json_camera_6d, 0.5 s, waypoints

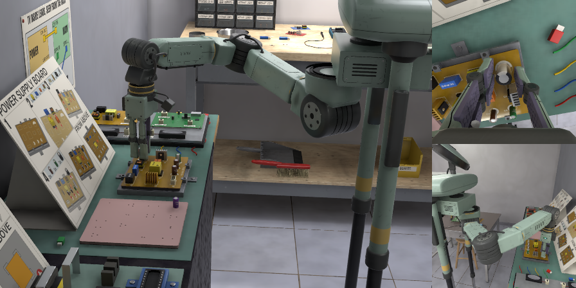R -185 12 1627, -2 93 37, 32 -35 88, 30. Base. Camera 669, 2 -93 -37
{"arm": {"position": [-0.185, 0.012, 1.627], "rotation": [-0.946, -0.139, 0.292, 0.323, -0.346, 0.881], "gripper": 0.030}, "base": [0.000, 0.000, 0.000]}

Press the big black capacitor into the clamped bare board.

{"arm": {"position": [-0.176, -0.041, 1.596], "rotation": [-0.946, -0.134, 0.295, 0.323, -0.351, 0.879], "gripper": 0.071}, "base": [0.000, 0.000, 0.000]}
